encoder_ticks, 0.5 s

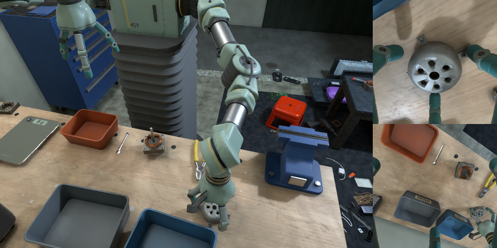R joints 105 12 -75 92 -125 136 122, 452 -7 340, 0 0 -100, 0 100 0, 142, tips 0 -82 147, 71 41 147, -71 41 147. L joints 70 35 -66 45 -142 101 -112, 636 401 21, 5 2 -100, 3 -100 -1, 90, tips 0 53 147, 46 -26 146, -46 -26 146. Torso joints 441. Camera 947 426 655, -68 -22 -70, -28 96 -3
3247,2190,1192,3092,623,3600,3439,142,0,-82,147,71,41,147,-71,41,147,2842,2446,1294,2563,429,3192,774,90,0,53,147,46,-26,146,-46,-26,146,441

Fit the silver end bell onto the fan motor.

3247,2190,1192,3092,623,3600,3439,142,0,-82,147,71,41,147,-71,41,147,2842,2446,1294,2563,429,3192,774,71,0,43,147,38,-21,146,-37,-21,146,441
